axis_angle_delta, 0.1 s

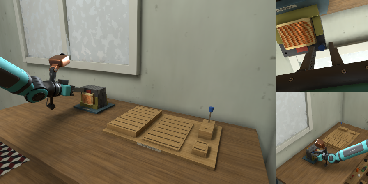R 772 -116 107, 90 -39 -21, 40 92 -1, 32. Camera -12 -509 324, 96 10 -27, 11 -99 1

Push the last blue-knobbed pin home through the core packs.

position: -2.8 0.3 0.7; rotation: -0.42 0.87 -0.26 1.9
